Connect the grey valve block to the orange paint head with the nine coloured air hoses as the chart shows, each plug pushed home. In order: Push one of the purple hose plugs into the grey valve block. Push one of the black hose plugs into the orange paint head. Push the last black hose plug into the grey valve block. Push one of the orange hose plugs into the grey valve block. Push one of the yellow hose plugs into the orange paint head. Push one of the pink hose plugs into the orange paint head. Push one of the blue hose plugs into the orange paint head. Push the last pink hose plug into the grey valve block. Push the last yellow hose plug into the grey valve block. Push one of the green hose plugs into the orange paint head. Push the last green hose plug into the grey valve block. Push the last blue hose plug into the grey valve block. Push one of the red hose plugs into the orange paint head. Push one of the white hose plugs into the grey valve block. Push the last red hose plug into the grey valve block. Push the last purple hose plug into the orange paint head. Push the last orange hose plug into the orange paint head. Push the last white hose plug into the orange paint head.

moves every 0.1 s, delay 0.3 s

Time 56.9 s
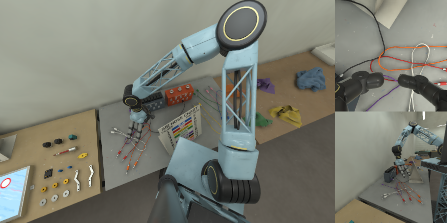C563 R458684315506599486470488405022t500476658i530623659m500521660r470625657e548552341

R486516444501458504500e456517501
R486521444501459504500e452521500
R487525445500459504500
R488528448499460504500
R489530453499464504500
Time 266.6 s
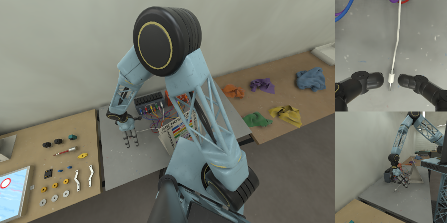C563 R432706317503600497522497402022t500476658i530625656m500521660r470625657e499543312

hold
hold
hold
R505512502500507501500
R508525503500512502500
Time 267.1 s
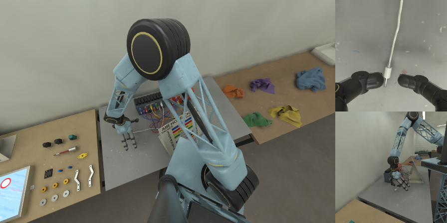C563 R429708315502600496524496403022t500476658i530625656m500521660r470625657e496546313

R507529503500510501500
R503522501
R501512500501501500500
hold
hold
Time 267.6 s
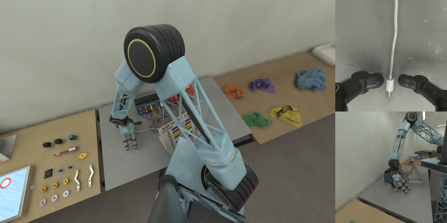C563 R431718316501600496512496401022t500476658i530625656m500521660r470625657e492550315

hold
hold
R501499499t500502500m500498500
R502499498t500505500m500495500
Rm500495500
Rt500504500m500495500
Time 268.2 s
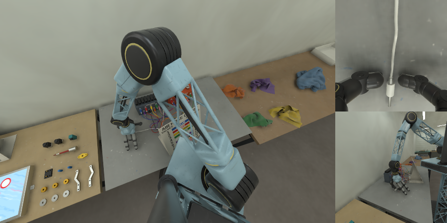C563 R431719316500600497512497401022t500476658i530625656m500521660r470625657e491551314

Rt500503500m500495500
Rt500503500m500495500
R500500499t500504500m500495500
Rt500504500m500495500
Rt500504500m500495500
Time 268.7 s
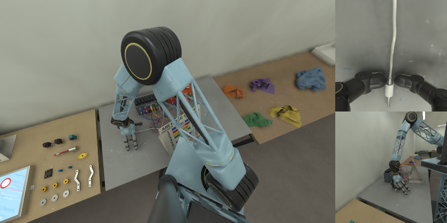C563 R432719316500600497512497401009t500481658i530625656m500513660r470625657e491551314

Rt500504500m500496500
R501497500t500501499i500499501m500498498
R501492500t500502498i500495504m500495496r500497503
R506482502500502500500i500493506r500494505e512486496
R514472505499505500500t500504498i500493506m500494497r500494505e521478494
